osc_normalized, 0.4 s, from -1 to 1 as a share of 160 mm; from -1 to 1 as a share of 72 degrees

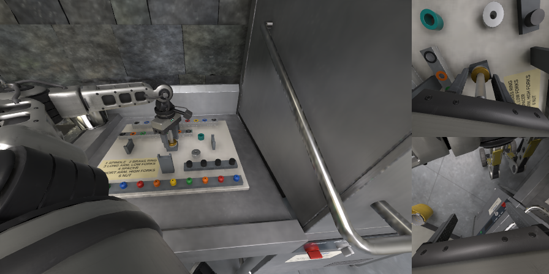R 210 -280 297, 0 0 -100, 0 100 0, 110. L 349 447 54, 0 0 -100, -97 -25 0, 53. Base. Head 40 38. Camera 106 56 417, 60 51 -62, 64 -77 0

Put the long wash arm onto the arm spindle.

[0.000, 0.000, 0.000, 0.000, 0.000, 0.000, -1.00, 0.000, 0.001, 0.180, 0.000, 0.000, 0.000, 0.03, 0.000, 0.000, 0.000, 0.000, 0.000]
